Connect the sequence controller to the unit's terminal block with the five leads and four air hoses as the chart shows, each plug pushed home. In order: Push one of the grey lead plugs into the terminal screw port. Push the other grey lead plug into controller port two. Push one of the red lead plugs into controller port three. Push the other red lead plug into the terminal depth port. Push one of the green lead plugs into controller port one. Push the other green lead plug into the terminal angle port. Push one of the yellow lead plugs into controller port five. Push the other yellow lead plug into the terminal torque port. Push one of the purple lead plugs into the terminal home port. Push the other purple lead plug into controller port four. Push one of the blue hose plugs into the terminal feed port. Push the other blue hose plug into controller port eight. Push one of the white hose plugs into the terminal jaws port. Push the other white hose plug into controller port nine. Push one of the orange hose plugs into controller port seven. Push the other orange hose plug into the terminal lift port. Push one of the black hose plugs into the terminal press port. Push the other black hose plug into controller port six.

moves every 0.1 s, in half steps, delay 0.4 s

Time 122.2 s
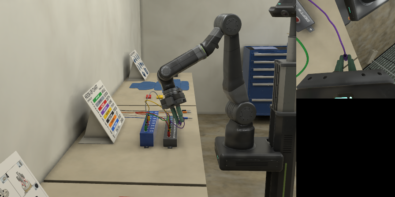C514 R536626635529589464580457458012e591518658

R493438620537530498500
R478442620535530501500
R465448618533530505500
R450452616531530508500
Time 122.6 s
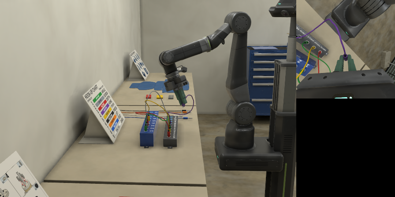C514 R541610658535592484563464431012e604516662

R434458607528528509500
R420468600525528509500
R404482588523526508500
R391496574522522507500
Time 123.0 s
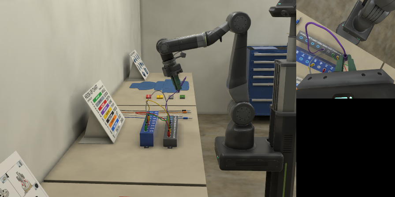C514 R536598683531595499546484412012e605516663

R384518553519516503500
R384538531516512498500
R394562509513506492500
R409582493511502483500
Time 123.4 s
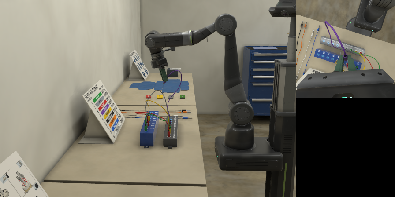C514 R518592703526596510527503404012e591518666

R431600481508498474500
R449610476505494467500
R472616474502490461500
R491616477501488455500
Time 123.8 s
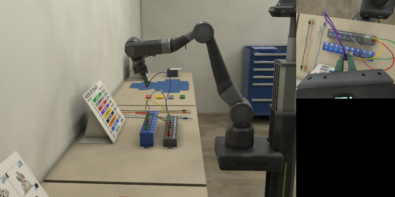C514 R494601708531593519520513403012e566527670

R510612485498490453500
R523598494497492457500
R537568503497496472500
R544538510499498487500
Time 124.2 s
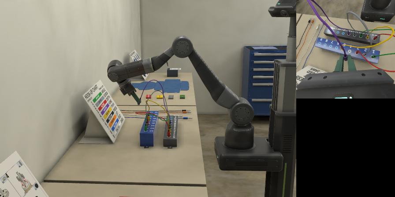C514 R485625704553581524528510404012e541543669

R545518515502500497500
R541512515
R525506509500500500500
hold
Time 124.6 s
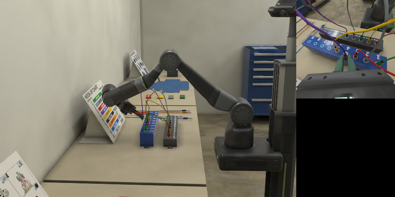C514 R490643703571565526534500406012e526559668

hold
R501500498
hold
hold
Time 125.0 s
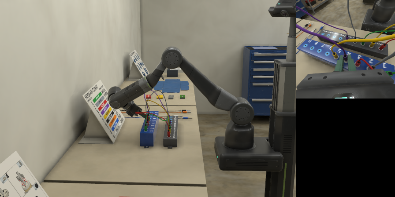C514 R497645705572564526534500406012e528556669

hold
R502502501
R500506500
R500510500
R501514498
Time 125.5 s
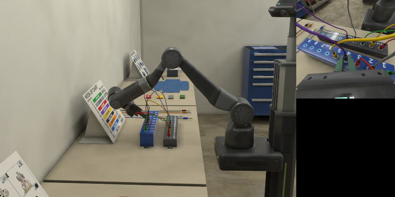C514 R497645705572564526534500406012e528556669

R503520499
R503524499
R503522499
R503512499
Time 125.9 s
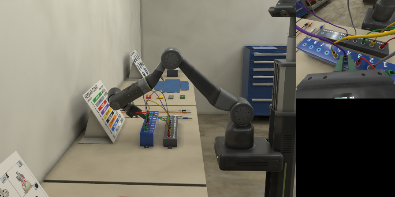C514 R496647705572564526534500406012e528557669

R503506499
R503498499
R503496499
hold
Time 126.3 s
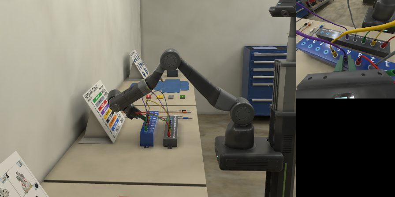C514 R496649705573563527534501406012e526559669

hold
R503496499500500500514
R503496499500500500508
hold
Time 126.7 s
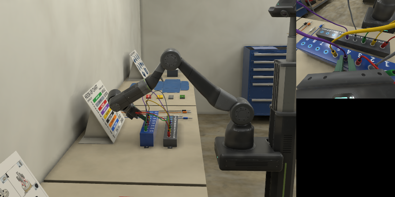C514 R496649705572564526534500406012e527558669

hold
hold
hold
hold
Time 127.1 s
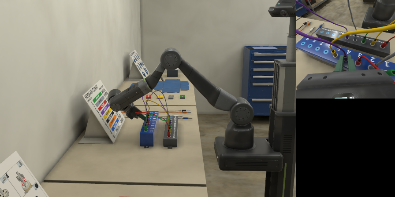C514 R496649705572565526534500406012e527558669

hold
R491490496
R475476491498500503500
R464454486496500509500
R464432486493500517500
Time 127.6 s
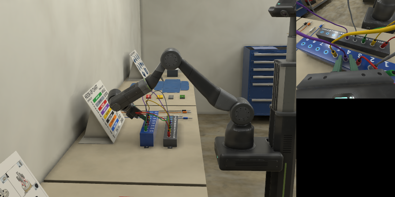C514 R497648705572564526534500406020e527558669

R471432490480488516500
R478452497460466510500
R482474505443446503508
R486484510437436501500
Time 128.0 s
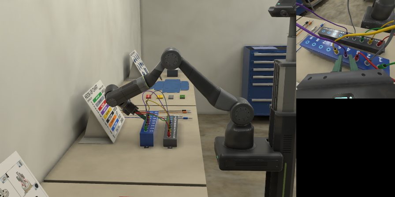C514 R491642703569568525534500406020e527557668

R489486509437432501500
R490486508437428501500
R491486511437426501500
R492488512438426503500
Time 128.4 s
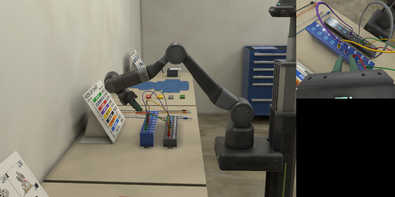C514 R486633703558579519559475423020e533551669

R495492511440426504500
R495492511442424505500
R492492512444422509500
R492490512445422511500
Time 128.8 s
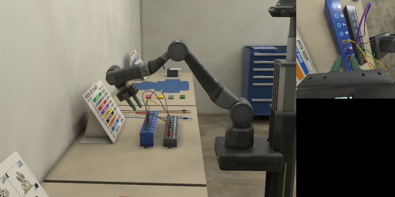C514 R483630705550586508586452481028e536548673

R494488513448422514500
R493488514452424519500
R491488513459432519500
R490486515470448516500
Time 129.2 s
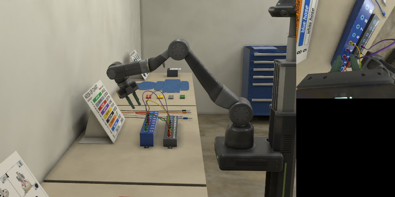C514 R481628708544590498579462549028e537547677

R494490513482466510500
hold
R500498500499496502500
hold
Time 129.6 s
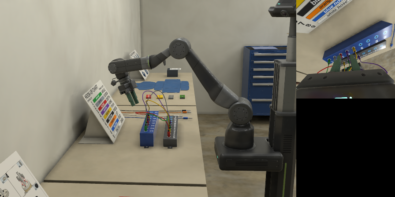C514 R479626711537592489544494590028e539546681

hold
R503498499 B500497500
B500488500
B499475500
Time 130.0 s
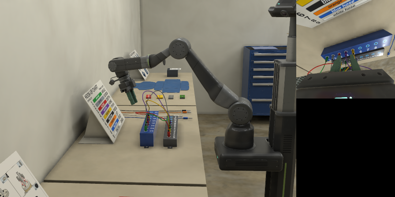C514 R478625712535593487534500594028e539547682

B499462500
B499451500
B498443500
B498438500
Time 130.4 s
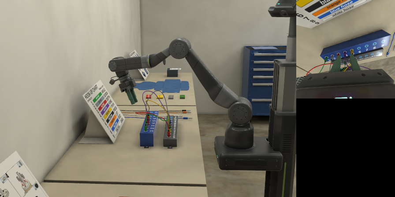C514 R479625715535593488534500594028e539546684

B498435501
B498436501
B498440500
B499446500
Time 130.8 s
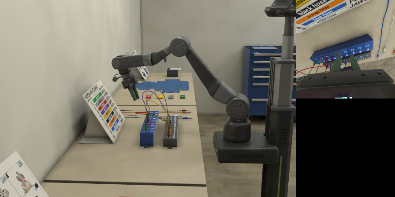C514 R481625737535593487534500594028e542546703

B499455500
B499466500
B499479500
hold
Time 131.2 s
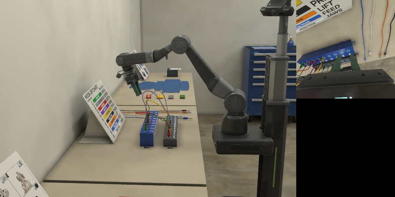C514 R484625763535593487534500594028e545546730

hold
B500500500
E490501
E466503
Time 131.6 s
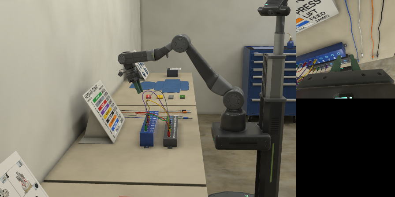C514 R485625776535593487534500594028e546546745

E433507
E401511
E379513
E374514
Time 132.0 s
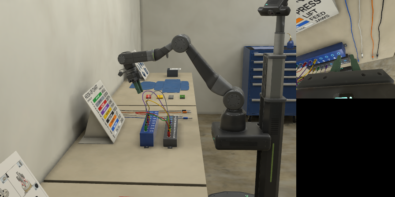C514 R485625776535593487534500594028e546546745

E385512
E413509
hold
hold
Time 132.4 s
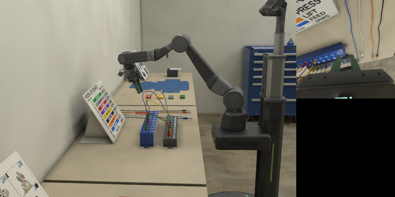C514 R485625776535593487534500594028e546546745

hold
hold
hold
hold
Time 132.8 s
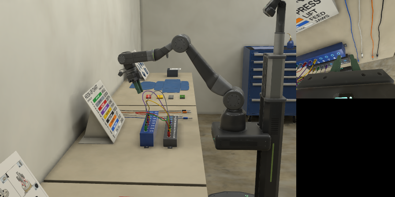C514 R485625776535593487534500594028e546546745

hold
R525510501499498496500
R548524502498496492500
R575536504499494486500
R591544504498492480500
R603550504496488474500
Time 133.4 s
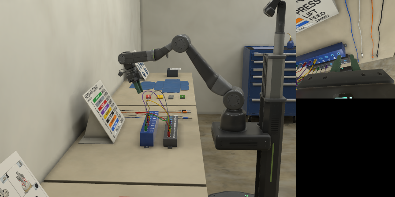C514 R486625776535593487534500594028e546546745

R608550505496488474500
R608550505496488474500
R608550505494488475500
R605552503494486475500
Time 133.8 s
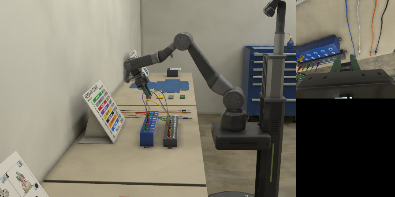C514 R502634777547588488529498596028e549544746

R605552503493486477500
R599550503493488479500
R591548503494488483500
R568544501495492487500
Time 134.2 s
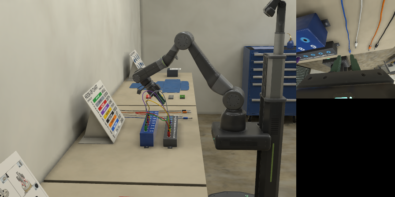C514 R525645778563577490520497598028e551543748

R545534498498496492500
R522518499499498496500
hold
hold
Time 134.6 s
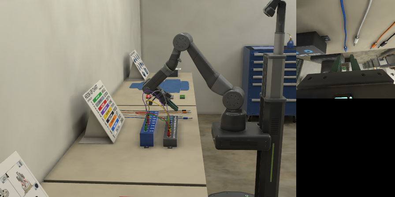C514 R545656779574566492510500599028e549545750

hold
R502500498
R503502497
R518512496500502500500
R531524493500504502500
R535528492500506502500
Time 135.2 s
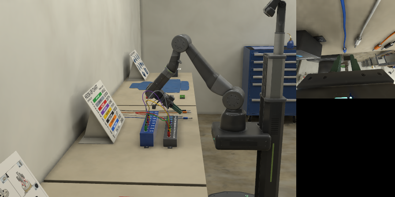C514 R549660779576564493509500600028e547547751

R529526494
R520526498500502500500
R512522497
R504514499
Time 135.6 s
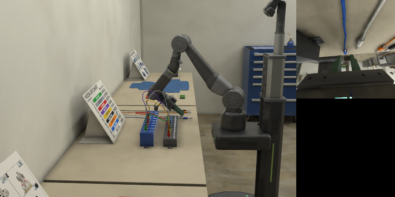C514 R553663778576565491511500599028e547548752

hold
hold
R502500500500500500472
hold
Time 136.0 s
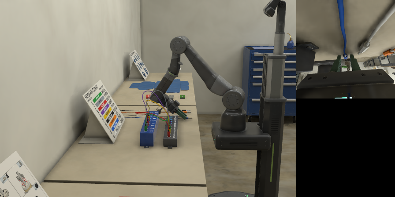C514 R556669777576564490513500599028e545550754

hold
R502500500500500502500
hold
R502500498
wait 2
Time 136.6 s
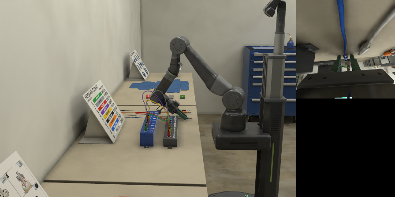C514 R556669778576564490513500599023e545550754

R502478500
R505454505501504504500
R523442528506514509500
R540440553510526516500
R555436562515538519500
R563432552515548523500
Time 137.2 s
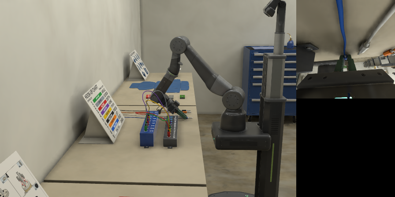C514 R556667778576564490513500599012e546549754

R563426515507552533500
R553422472499548543500
R527434427489526552500
R500452396482500559500
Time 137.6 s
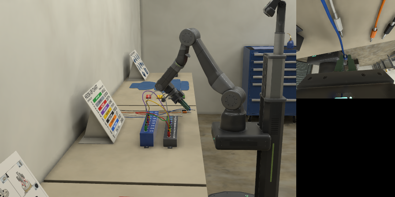C514 R563655787566573482531496595012e563537758

R476472382484478565500
R460486382489464570500
R447500391497456572500
R441508400506452574500
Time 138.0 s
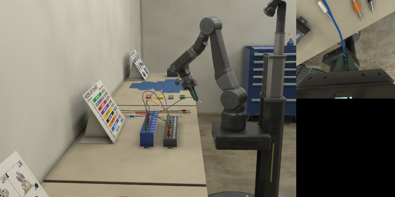C514 R574640783532588465558511581012e592522750

R435516408514450575500
R427520412522452573500
R417524414527456568500
R414524415530462563500
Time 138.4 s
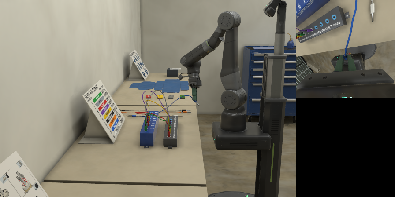C514 R566636759496592461525539589012e612516732

R418524424528472551500
R429524438520482536500
R441522456511490520500
R453518472504496509500
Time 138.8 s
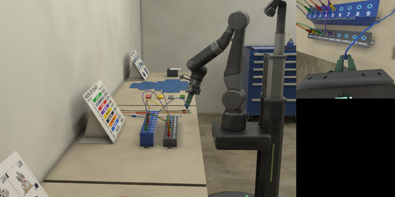C514 R551640740461586467476525594012e621516726

R458514478
R463512481
R477508489
hold
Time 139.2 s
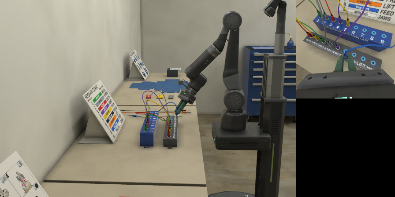C514 R538645728443577473459502591012e611516728

hold
hold
R498504500502500502500
R498510500
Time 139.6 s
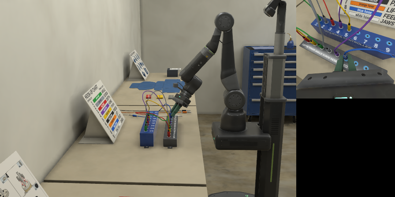C514 R529648724441576473458500591012e602517729

R500518500
R500522502
R500528502
R502532502
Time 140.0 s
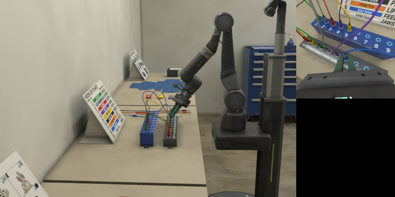C514 R529648723441576473458499591012e601517729

R502534502
R502532502
R502526502
R502512500
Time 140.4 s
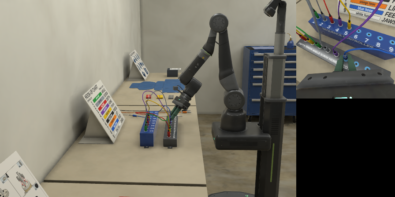C514 R528652723441576473458499591012e594519732

R502504500
R502496502
hold
R502494502
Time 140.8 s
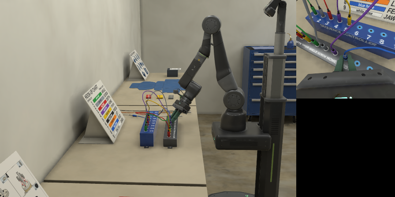C514 R528657723440575473458499591013e587521735

hold
hold
R502496502502500502514
R502496502500500502507
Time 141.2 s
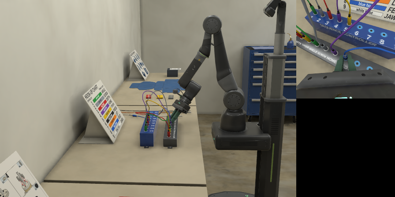C514 R528657723441576473458499591012e588521734

hold
hold
R502496502502500500500
R502498500
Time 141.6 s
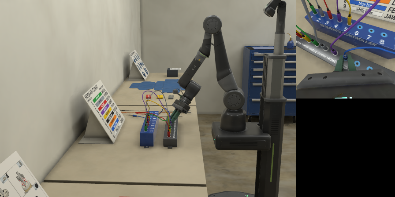C514 R528657723441576474458499591012e588521734

R504496499
R518486508
R532472515
R541452520
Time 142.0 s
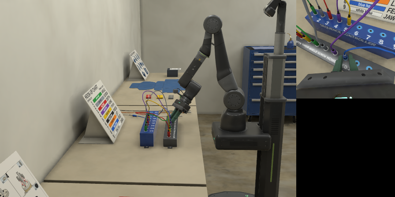C514 R528656724441576474458499591019e589520734

R541440520502498500500
R530436526513492501500
R510442537527484500508
R476462560544472496500
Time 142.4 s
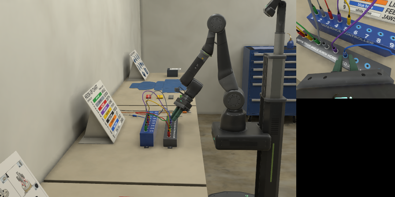C514 R532653725441576474458498591019e595519732

R447486583558464491500
R430502591563460488500
R428506590562460486500
R432506581562460484500
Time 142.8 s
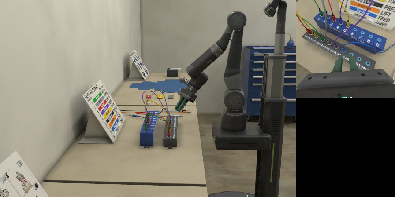C514 R538641731442578477452490587019e620516727

R436508573560462485500
R439508567558462483500
R441512566556462484500
R439514567554462484500
